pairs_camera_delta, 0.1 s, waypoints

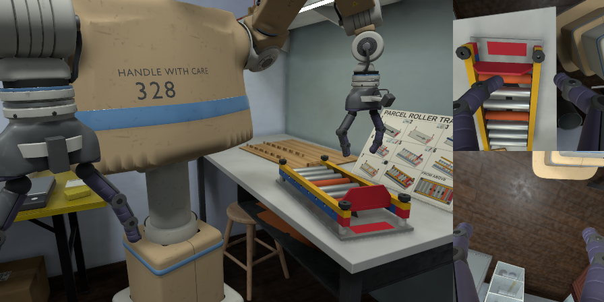R -169 112 329, 3 97 25, 75 -19 63, 126, tips 0 -74 146, 0 74 147. L 326 -5 751, 3 97 25, -96 10 -27, 59, tips 0 38 146, 0 -38 147. Base. Camera 428, -3 -97 -24

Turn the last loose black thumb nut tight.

done
